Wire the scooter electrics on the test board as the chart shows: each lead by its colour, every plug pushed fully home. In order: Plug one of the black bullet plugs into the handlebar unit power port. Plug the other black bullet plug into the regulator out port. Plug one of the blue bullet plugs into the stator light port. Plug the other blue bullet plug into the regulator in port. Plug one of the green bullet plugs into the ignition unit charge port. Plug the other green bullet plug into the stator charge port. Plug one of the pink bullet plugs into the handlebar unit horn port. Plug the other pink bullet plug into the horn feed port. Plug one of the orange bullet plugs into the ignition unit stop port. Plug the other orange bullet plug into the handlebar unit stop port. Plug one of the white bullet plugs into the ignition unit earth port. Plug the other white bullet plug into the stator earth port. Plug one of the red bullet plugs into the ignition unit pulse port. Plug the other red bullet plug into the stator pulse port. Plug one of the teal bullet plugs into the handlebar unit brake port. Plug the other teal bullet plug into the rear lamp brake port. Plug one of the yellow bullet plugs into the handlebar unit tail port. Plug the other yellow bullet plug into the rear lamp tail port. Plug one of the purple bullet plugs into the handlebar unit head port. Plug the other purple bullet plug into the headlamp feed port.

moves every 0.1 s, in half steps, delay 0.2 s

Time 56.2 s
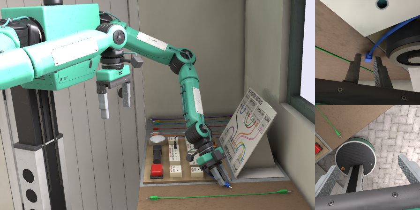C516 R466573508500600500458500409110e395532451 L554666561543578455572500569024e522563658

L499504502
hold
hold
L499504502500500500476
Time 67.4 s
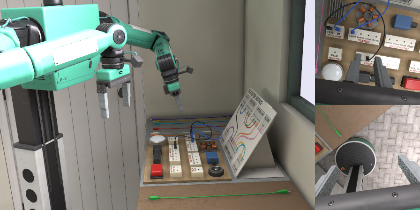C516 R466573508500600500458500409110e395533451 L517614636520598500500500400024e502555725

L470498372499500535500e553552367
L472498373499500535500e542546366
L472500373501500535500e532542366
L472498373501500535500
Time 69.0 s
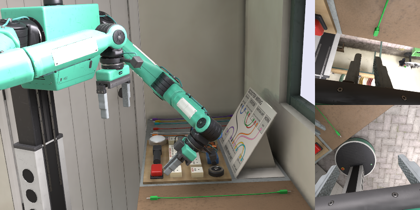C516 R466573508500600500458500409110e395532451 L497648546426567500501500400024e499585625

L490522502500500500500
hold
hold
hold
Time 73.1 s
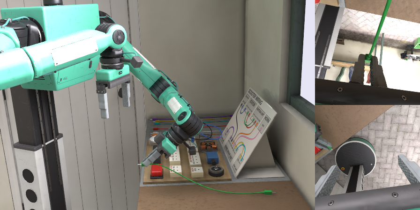C516 R466573508500600501458500409110e395533451 L478630554424565498502500400011e501591646

L464390544499502480500
L484410550500500467500
L510434557500500459500e544450536
L541466566501500454500e558426549
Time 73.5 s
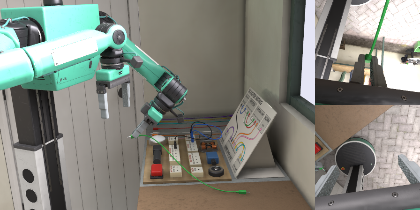C516 R466573508500600501458500409110e395533451 L471608563436577498502499400011e507586655

L570490571502500450500e553426563
L588508577502500450500e535442572
L597518581502502450500e520456578
L599522580501502448500e512460581
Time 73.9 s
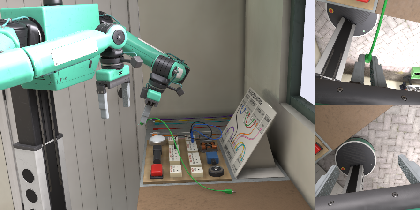C516 R466573508500600501458500409110e395532451 L485605578467594499502499400011e517572668

L598522578499500449500
L598524576499500449500
L594530577501500448500
L586544569501500448500
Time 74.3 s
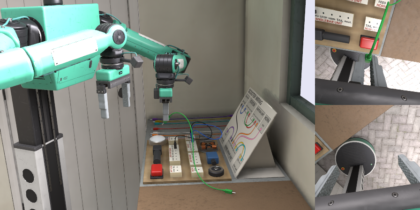C516 R466573508500600500458500409110e395532451 L506610594505600499500499400011e518565687

L575562561501500448500
L562582550501500448500
L550596541499500449500
L537598532499502457500
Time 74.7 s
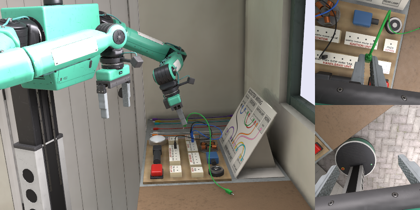C516 R466573508500600500458500409110e395532451 L523624608541591500500500400011e513565699

L529594524499502465500
L516580515500500477500
L506562509501500487500
L501540504500500494500
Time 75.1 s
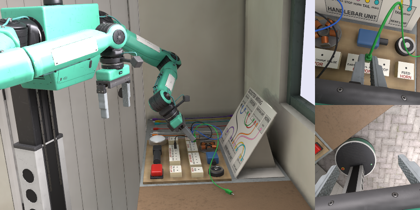C516 R466573508500600500458500409110e395532451 L530643613563577500499500400011e507574702

L498524500e500508492
hold
L498502500
hold
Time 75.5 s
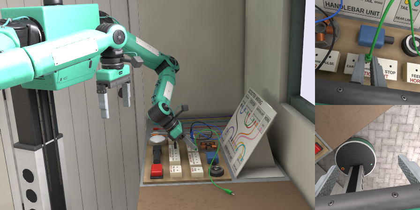C516 R466573508500600500458500409110e395532451 L530650614566575500499500400011e505576700

hold
hold
hold
L500500498
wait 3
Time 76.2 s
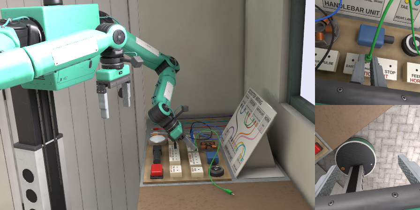C516 R466573508500600500458500409110e395532451 L530650613565576500500500400011e506576700

L499500502
L499504502
L499508502
L498510500
L498510500
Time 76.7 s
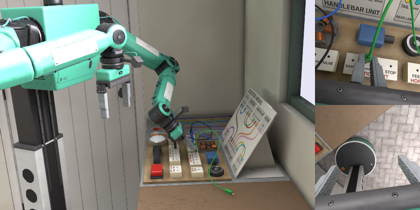C516 R466573508500600500458500409110e395532451 L531651613566576500500500400011e505577700

L496510501
L496510501
L498510500
L500510502
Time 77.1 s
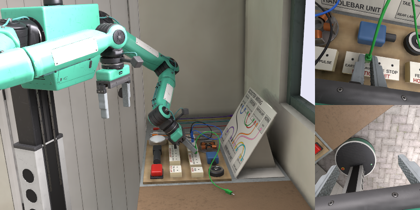C516 R466573508500600500458500409110e395532451 L530653613565576500499500400011e505578699

L499510502
L499512502
L499512502
L499514502
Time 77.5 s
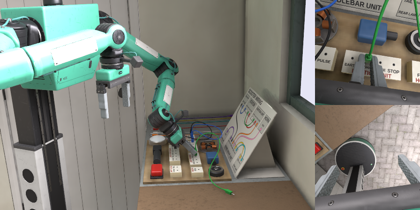C516 R466573508500600500458500409110e395532451 L530656613566575500500500400011e504579699

L500518502
L500520502
L499518502
L500500502
